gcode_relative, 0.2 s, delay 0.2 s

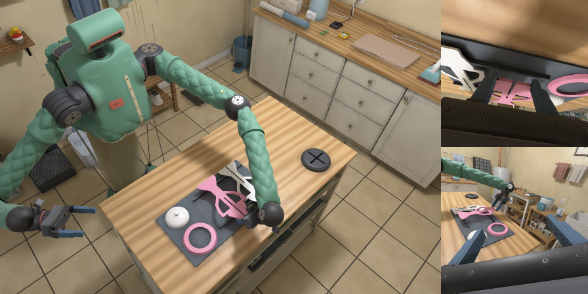R 582 -480 1169, 74 67 -9, 64 -66 40, 110. L 905 -8 954, -56 6 -83, -10 -99 0, 59. Base. Camera 1243 -556 2124, -43 49 -75, 75 66 1

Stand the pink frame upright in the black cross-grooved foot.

T2 G91 G1 X14.8 Y35.1 Z25.8 A-0.7 B-5.7 C0.0 S49.5
